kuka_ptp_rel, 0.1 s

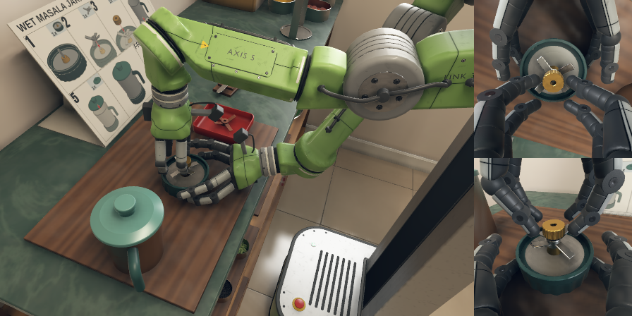R joints -63 2 44 14 66 47 17, 485 245 40, 90 36 -26, 37 -93 -1, 126, tips 18 -73 147, 18 70 148, -18 56 145, -18 -51 146. L joints 8 -13 74 34 39 -116 -37, 512 254 76, 1 0 -100, -37 93 -1, 32, tips 18 24 147, 18 -24 147, -18 -23 146, -18 23 146. Torso joints 824. Base. Camera 262 664 568, 20 -67 -71, -93 -35 7

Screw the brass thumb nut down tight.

L: PTP_REL {A1 0.46, A2 -1.06, A3 1.74, A4 -1.25, A5 -0.50, A6 0.97, A7 11.09}
L: GRIP(31.3)
